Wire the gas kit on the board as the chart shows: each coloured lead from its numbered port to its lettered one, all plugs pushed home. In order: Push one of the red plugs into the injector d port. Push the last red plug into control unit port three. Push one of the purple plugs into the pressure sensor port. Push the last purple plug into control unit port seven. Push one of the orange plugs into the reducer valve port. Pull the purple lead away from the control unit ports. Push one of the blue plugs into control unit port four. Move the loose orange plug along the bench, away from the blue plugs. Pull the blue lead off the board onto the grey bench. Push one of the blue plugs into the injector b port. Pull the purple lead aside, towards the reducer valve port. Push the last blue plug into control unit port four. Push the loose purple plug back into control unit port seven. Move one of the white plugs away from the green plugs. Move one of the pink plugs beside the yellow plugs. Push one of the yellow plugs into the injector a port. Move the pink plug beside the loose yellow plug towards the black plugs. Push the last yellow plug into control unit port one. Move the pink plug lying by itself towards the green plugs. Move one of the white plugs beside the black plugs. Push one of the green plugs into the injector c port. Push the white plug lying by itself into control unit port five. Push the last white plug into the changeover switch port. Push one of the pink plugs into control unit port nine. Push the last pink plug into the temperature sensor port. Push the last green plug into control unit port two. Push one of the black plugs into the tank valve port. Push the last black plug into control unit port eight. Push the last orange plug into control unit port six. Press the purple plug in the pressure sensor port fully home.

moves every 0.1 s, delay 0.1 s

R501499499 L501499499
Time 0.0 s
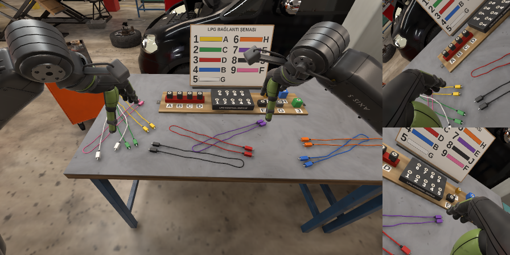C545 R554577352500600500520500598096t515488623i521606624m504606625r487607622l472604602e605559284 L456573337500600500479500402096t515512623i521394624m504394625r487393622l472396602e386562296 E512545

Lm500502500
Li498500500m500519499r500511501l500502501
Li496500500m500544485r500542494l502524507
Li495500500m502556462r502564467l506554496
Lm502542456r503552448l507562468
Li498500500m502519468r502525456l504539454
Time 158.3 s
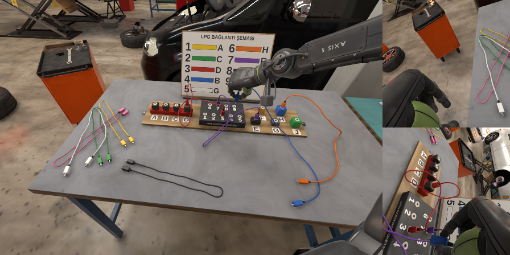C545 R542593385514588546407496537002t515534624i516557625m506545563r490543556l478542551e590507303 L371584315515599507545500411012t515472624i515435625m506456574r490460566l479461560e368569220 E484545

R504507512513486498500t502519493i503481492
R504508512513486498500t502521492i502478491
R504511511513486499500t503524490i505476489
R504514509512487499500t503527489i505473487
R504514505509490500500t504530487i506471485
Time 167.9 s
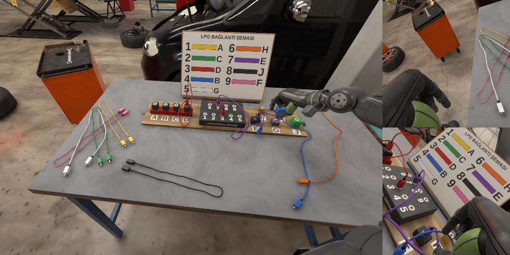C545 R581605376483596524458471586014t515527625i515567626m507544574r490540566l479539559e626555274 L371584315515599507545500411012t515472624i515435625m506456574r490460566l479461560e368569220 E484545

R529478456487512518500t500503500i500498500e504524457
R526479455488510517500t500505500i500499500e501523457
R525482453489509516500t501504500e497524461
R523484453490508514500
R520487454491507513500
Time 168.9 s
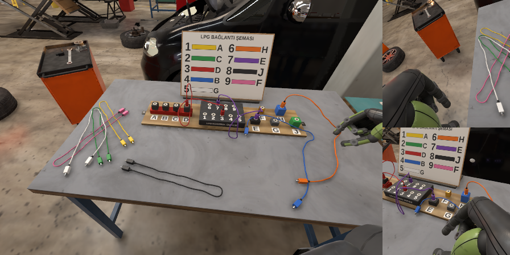C545 R604588329439579505501495600012t515528625i515566626m507544574r490540566l478539560e623579234 L371584315515599508545500411012t515472624i515435625m506456574r490460566l479461560e368569221 E484545

R503497485497501503500
R502499492498500502500
R501499497499500501500
hold
hold
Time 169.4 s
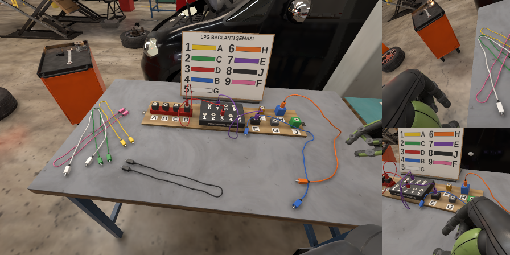C545 R606587321435576503504500600012t515528625i515566626m507544574r490540566l478539560e621582229 L371584315515599508545500411012t515472624i515435625m506456574r490460566l479461560e368569221 E484545

hold
hold
R499500501
R499500502
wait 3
R500506500e497509502
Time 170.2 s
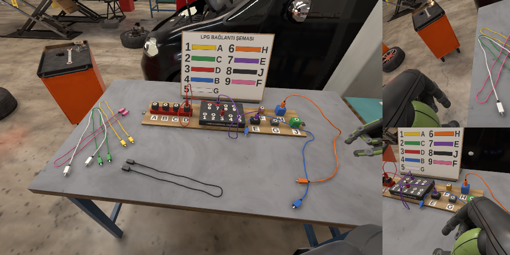C545 R606588322435576502504500600012t515528625i515566626m507544574r490540566l478539560e621582230 L371584315515599508545500411012t515472624i515435625m506456574r490460566l479461560e368569221 E484545

R500515500e493517503
R501527500e491518499
R502536500
R503543500
R502544500
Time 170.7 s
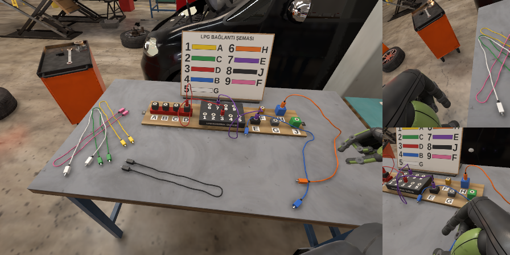C545 R606598322435576502504500600012t515528625i515566626m507544574r490540566l478539560e617589229 L371584315515599508545500411012t515472624i515435625m506456574r490460566l479461560e368569221 E484545

R501540500
R500535500
R498532500
R497530500
R497523500
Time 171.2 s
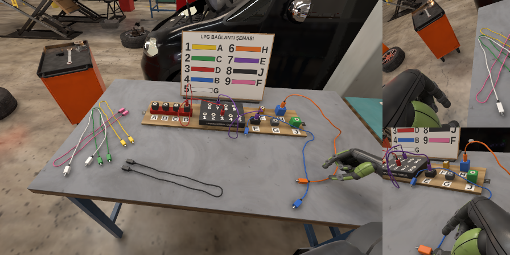C545 R606620322434575502504500600012t515528625i515566626m507544574r490540566l478539560e612597228 L371584315515599508545500411012t515472624i515435625m506456574r490460566l479461560e368569221 E484545

R498515500
R498507500
hold
hold
hold
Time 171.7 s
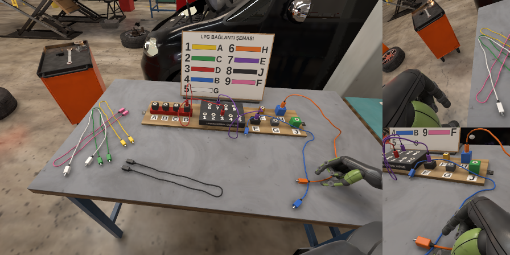C545 R605627322435576502504500600012t515528625i515566626m507544574r490540566l478539560e610599227 L371584315515599508545500411012t515472624i515435625m506456574r490460566l479461560e368569221 E484545

R494502501e500498497
R488505501500501499500
R485507501
R485507501500502499500
R487508501
